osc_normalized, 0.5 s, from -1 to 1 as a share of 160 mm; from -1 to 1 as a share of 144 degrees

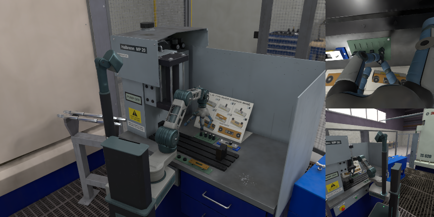R 695 -69 83, 0 0 -100, 90 45 0, 12, tips 0 -13 158, 124 0 138, 0 17 157, -50 0 157. Base. Camera -967 -645 1034, 80 43 -42, 46 -89 -4

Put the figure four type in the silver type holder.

[-0.249, -0.020, 0.014, 0.001, 0.001, -0.352, 1.00, 0.000, 0.000, 0.000, 0.000, 0.000, 0.000, 0.000, 0.000, 0.000, 0.000, 0.000, 0.000, 0.000, 0.000, 0.000]
